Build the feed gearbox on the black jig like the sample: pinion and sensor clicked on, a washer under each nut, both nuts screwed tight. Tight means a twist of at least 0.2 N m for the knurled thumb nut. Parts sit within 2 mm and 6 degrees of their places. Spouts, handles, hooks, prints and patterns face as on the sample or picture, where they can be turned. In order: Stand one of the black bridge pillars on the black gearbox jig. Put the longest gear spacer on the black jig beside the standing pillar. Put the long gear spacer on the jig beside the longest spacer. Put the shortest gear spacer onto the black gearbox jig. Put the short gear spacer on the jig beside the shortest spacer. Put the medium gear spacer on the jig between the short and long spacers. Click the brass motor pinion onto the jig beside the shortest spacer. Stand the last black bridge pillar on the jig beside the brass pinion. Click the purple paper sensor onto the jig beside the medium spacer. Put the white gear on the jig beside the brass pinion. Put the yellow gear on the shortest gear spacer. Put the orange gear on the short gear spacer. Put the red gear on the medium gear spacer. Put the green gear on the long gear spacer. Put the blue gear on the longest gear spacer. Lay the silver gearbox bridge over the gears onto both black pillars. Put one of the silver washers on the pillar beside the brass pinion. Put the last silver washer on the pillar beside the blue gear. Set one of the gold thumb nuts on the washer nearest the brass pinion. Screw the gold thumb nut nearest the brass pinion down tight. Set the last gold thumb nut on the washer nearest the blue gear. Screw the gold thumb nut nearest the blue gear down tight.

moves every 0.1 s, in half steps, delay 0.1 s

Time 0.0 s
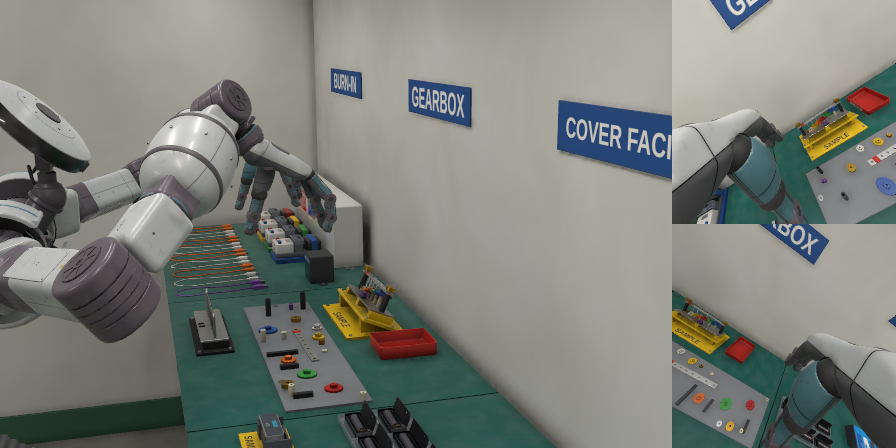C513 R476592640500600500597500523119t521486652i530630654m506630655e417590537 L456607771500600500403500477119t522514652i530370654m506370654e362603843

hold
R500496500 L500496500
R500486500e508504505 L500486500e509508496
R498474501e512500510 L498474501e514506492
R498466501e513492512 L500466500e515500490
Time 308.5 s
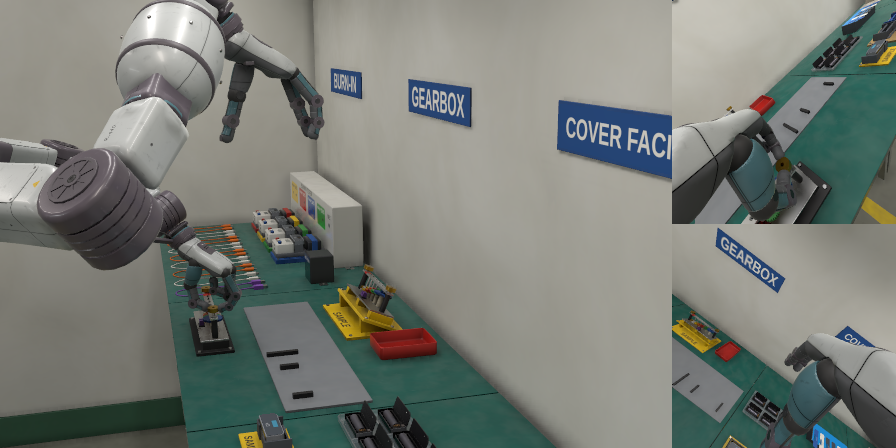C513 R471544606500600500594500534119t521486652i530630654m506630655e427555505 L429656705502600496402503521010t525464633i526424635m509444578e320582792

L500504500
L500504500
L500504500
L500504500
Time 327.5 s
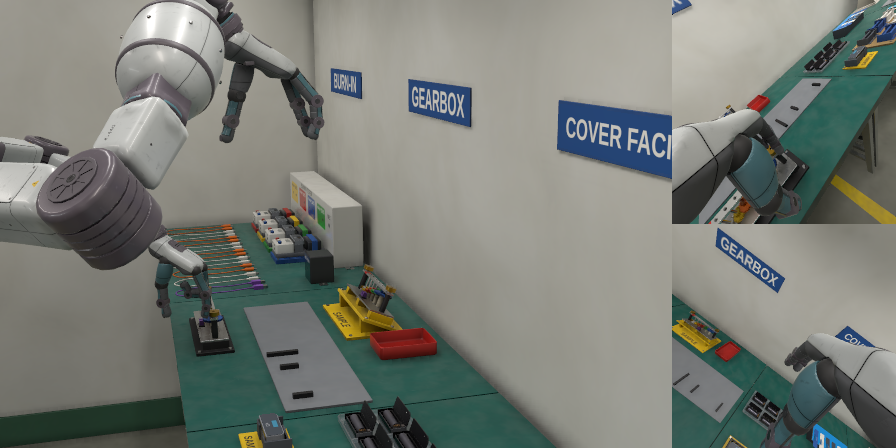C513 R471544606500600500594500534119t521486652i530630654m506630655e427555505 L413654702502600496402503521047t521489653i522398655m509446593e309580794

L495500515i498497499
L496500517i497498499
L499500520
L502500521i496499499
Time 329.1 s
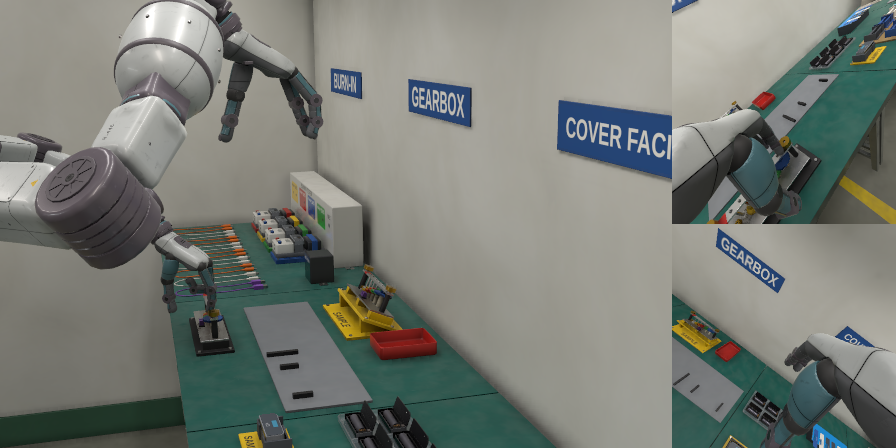C513 R471543606500600500594500534119t521486652i530630654m506630655e427555505 L415653710502600496402503521047t521489653i521399655m509446593e305578795

L516500492
L515502488i500489499
L511500489i501497499
L507500495i501506501
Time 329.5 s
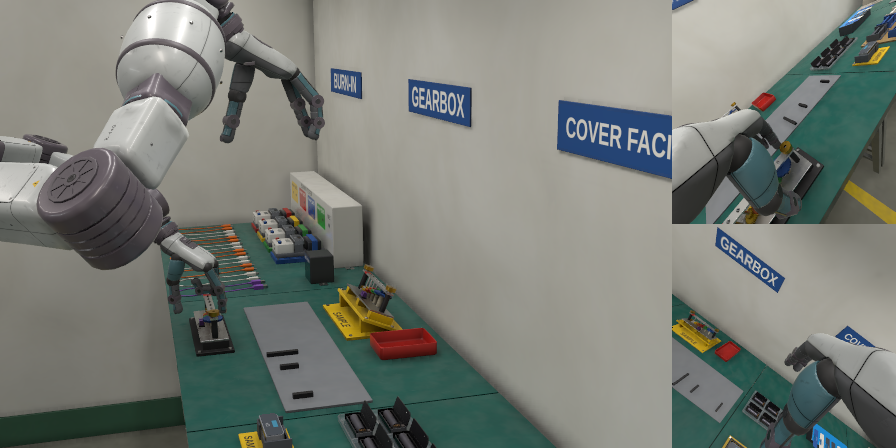C513 R471544606500600500594500534119t521486652i530630654m506630655e427555505 L418654709502600496402503521055t521489653i520383654m509446593e308579794

Li501510501
L500500500i501509501
Li501508501
Li501508501
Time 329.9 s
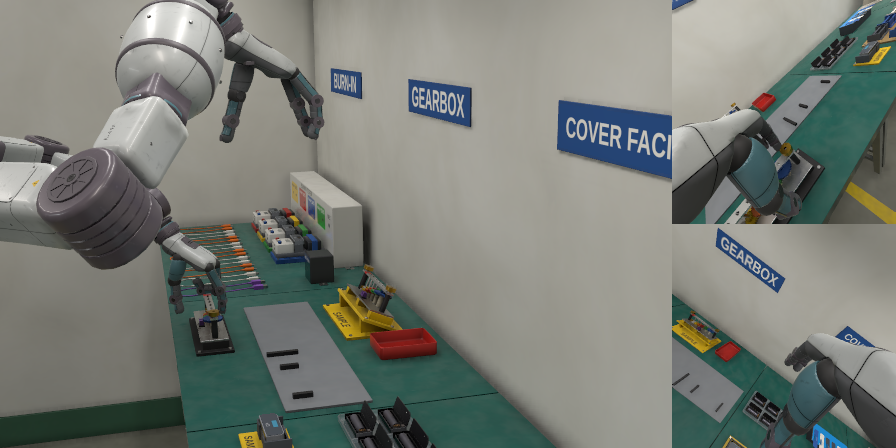C513 R471544606500600500594500534119t521486652i530630654m506630655e427555505 L419654709502600496402503521052t521490653i520389654m509446593e310580794

L503500501t500499500i501501501
L509502507t501496496i501500500
L514504508500494500500t502492489i501498500e513498499
L513504501500480500500t502490483
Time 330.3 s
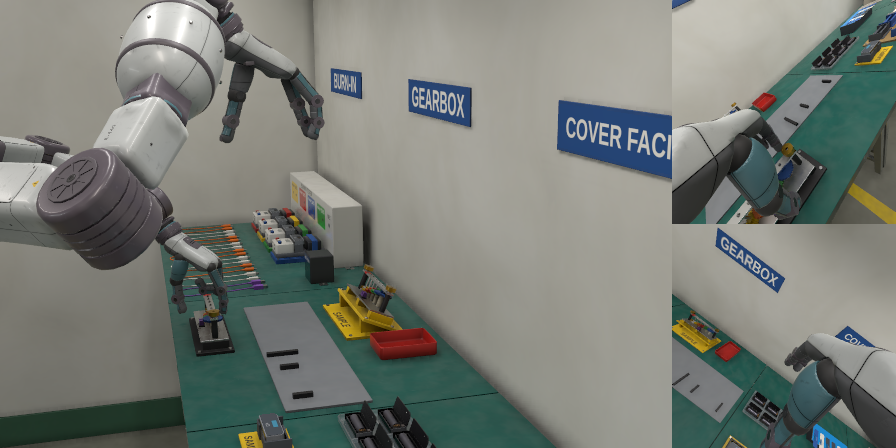C513 R471544606500600500594500534119t521486652i530630654m506630655e427555505 L421654710502600496402503520048t522486651i521391655m509446593e310580794

L510506494500468500500t502493486
L508508488502464499500t501493491
L506510487502464499500t500492496i500499500
L506510489502464499500t500496497i500502500
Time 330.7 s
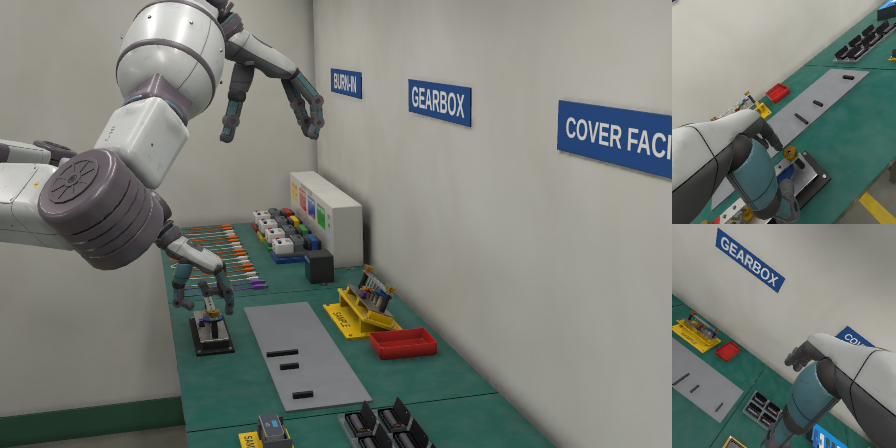C513 R471544606500600500594500534119t521486652i530630654m506630655e427555505 L423655708503600497400503498037t524475635i521389655m509446593e315583793

L507508491502464499500t500498499i500500499
L507508491502464499500t500502500i500503500e543524484
L507506491502464499500i500506500
L510504492503466501500i500509495
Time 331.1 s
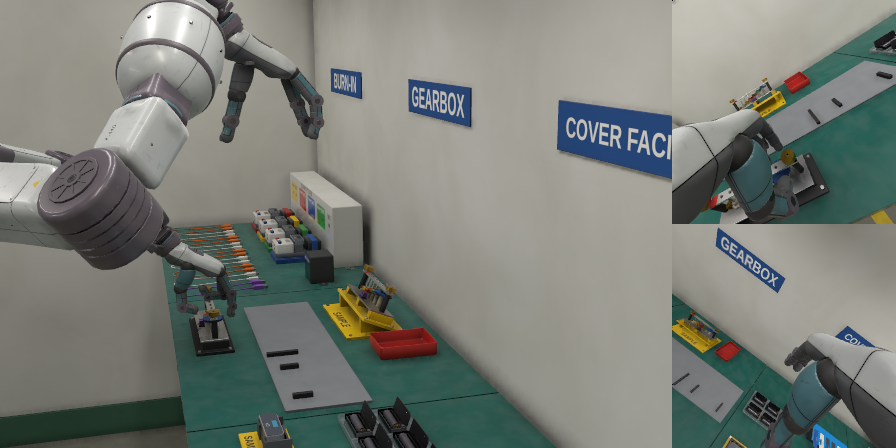C513 R471544606500600500594500534119t521486652i530630654m506630655e427555505 L424657707504600498404503471034t524473633i521391655m509446593e323589790

L508504493503466501500i501510489
L508502493503464501500i502509484
L506500493503464501500i503508486e551522476
L506500493503464501500t499505503i502509492
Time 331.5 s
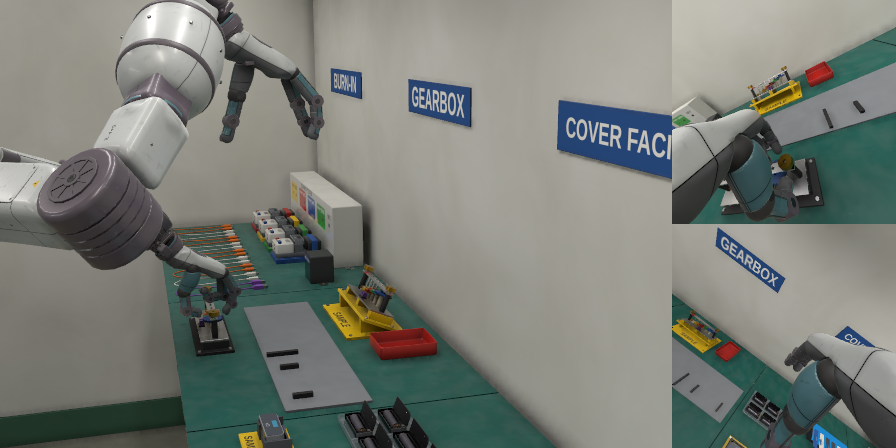C513 R471544606500600500594500534119t521486652i530630654m506630655e427555505 L426658705504600499415503447028t524473634i523406640m509446593e332595785

L507502495503472501500t500503502i500499501
L503502497501486502500t500497498i500501499m500500498
L500502500t501499498i501504499m500500501
Lt500497498i500502498m500500501
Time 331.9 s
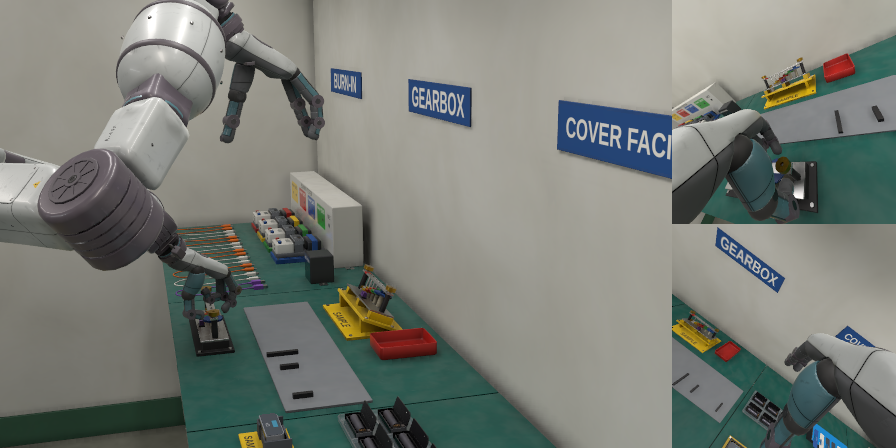C513 R471544606500600500594500534119t521486652i530630654m506630655e427555505 L427658705503600500425502434026t524474634i524410636m509446592e340599781

Lt500496500i500503500
Lt500498499i500502499
Lt501497499i501504498m500500497
L502500499t500499500i500503500m499500500
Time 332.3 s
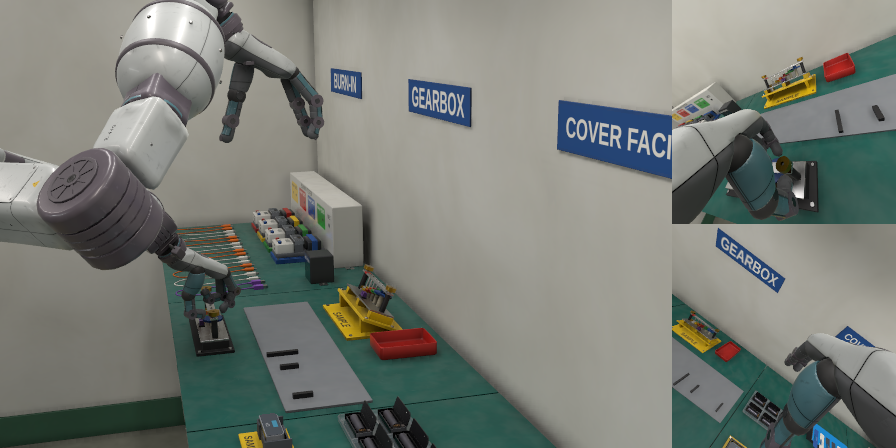C513 R471544606500600500594500534119t521486652i530630654m506630655e427555505 L427658705503600501425502434021t524471633i525414634m509446592e340599781

L502500499t500497501i500504501m500500501
L502502499t500497501i501504501
L502502499t500496500i501505500
Lt500496500i501505500
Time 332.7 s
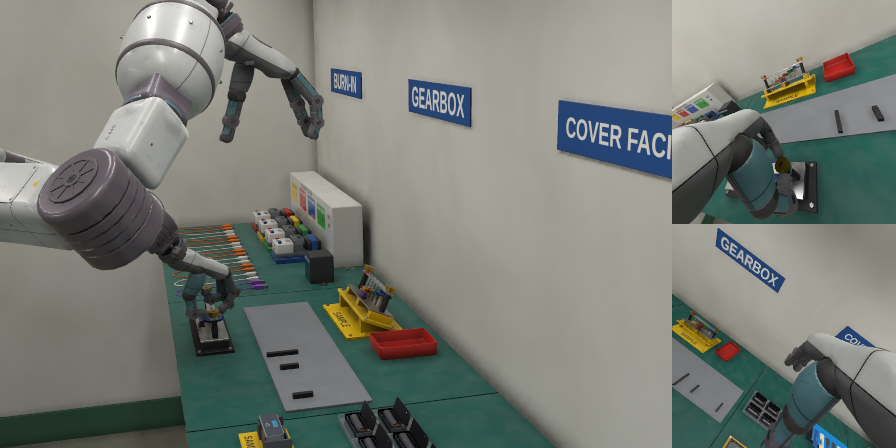C513 R471544606500600500594500534119t521486652i530630654m506630655e427555505 L427658704503600501425502434016t524468634i526419635m509446593e340599781

Lt500497500i500505500
L500500500500506500500t500497500i499500500
L500500500500522500500t500497500i500499500
L500500500500534500500t500499499i501504499m500500499
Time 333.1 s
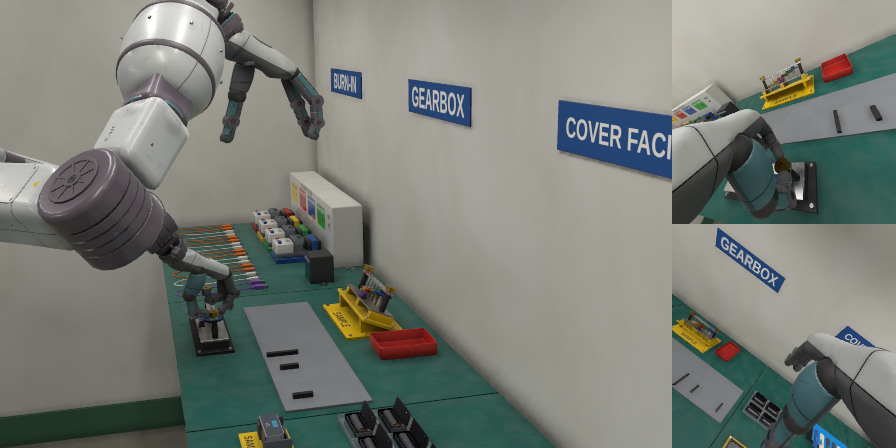C513 R471544606500600500594500534119t521486652i530630654m506630655e427555505 L428658704503600501420502440011t525464634i526421636m509446593e338598782

L501500502500536500500t501490495i503514494m500500497e467472521
L501500502500534500500t502481491i504521489m500501496
L501500502499534498500t501478489i504523486m500500496
L500498500499534498500t501477489i504523487m500500496
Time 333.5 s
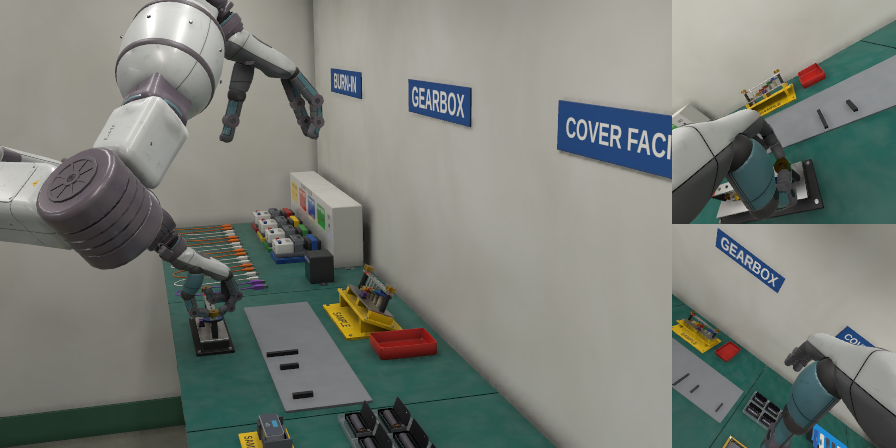C513 R471544606500600500594500534119t521486652i530630654m506630655e427555505 L428659704503600501409503459008t526463633i528424635m509446590e334594785

L501498504500532500500m500500496
L501498504498530501500m500500496
L500498504497528499500m500500496
L501498504497526499500e477476513
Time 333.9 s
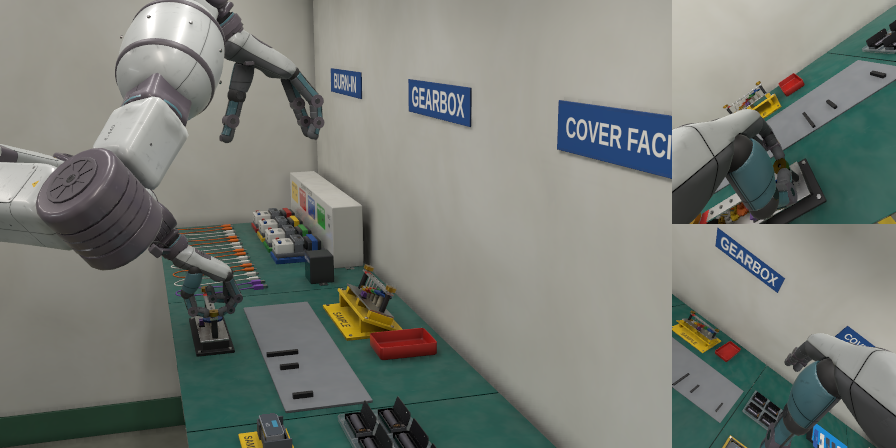C513 R471544606500600500594500534119t521486652i530630654m506630655e427555505 L428659704503600500402503481007t527462633i527425635m509446585e328591788

L501498504500526500500m500500496
L502498506500524500500
L502498506498522501500
L502498506498522501500m500499498
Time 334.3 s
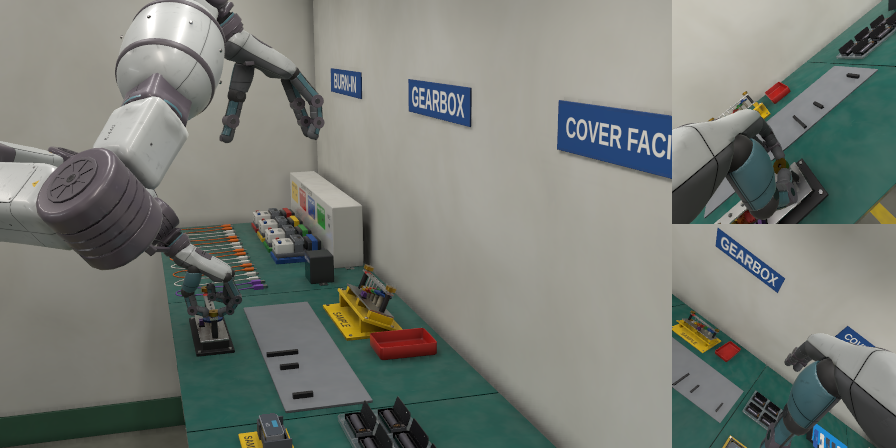C513 R471544606500600500594500534119t521486652i530630654m506630655e427555505 L428659704503600499400503501007t527462633i527425635m509446580e324587790

L502498506499520498500
L502498506499516498500
hold
hold
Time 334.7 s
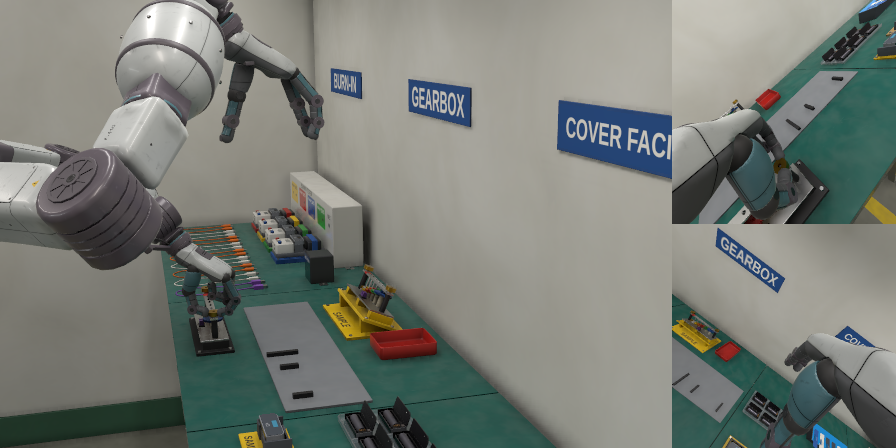C513 R471544606500600500594500534119t521486652i530630654m506630655e427555505 L428658704503600499401503511007t527462633i527425635m509445579e323585791

L500500500500500500500
hold
hold
hold
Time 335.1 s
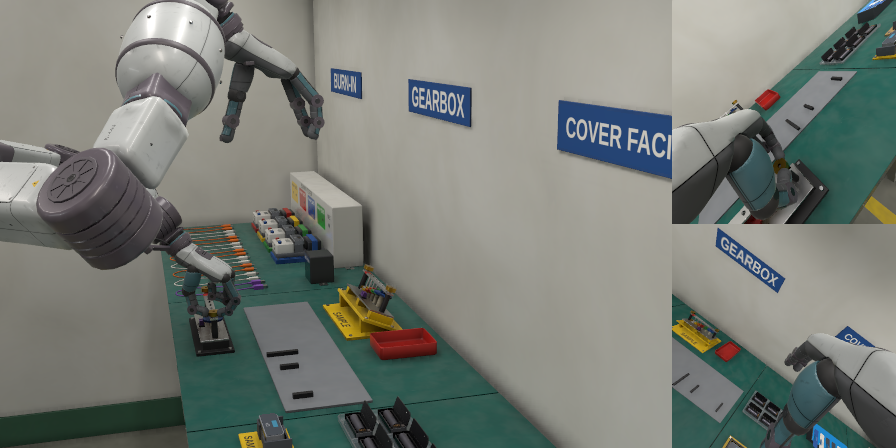C513 R471544606500600500594500534119t521486652i530630654m506630655e427555505 L428659704503600499401503511007t527462632i527425635m509445579e323585791

L500500500
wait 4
Lt499489495i502512494
Lt501500500i500501500
Lt500501500i500499500
hold
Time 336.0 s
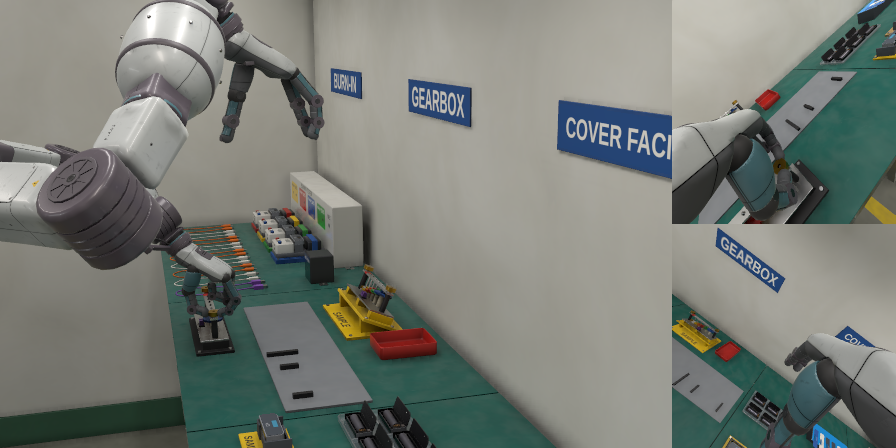C513 R471544606500600500594500534119t521486652i530630654m506630655e427555505 L428658704503600499401503511009t527464633i526424635m509445579e323585791

Lt500500499
Lt500501500i500500499
Lt500505501i500496499m500500501
Lt499509502i499490500m500501507
Lt498508500m500500507
Lt498502499i499496500m500500507
